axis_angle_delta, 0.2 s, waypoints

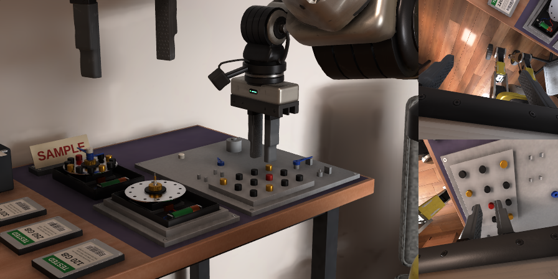R 360 -120 920, 0 0 -100, 97 -25 0, 22. L 298 271 1142, 0 0 -100, 0 -100 0, 110. Base. Camera -190 824 1266, 55 -79 -28, -82 -57 -1

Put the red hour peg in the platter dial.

right position: -0.2 -1.7 -1.7; rotation: -0.85 0.38 -0.37 0.2
left position: 0.0 0.0 0.0
base: 0.0 0.0 0.0
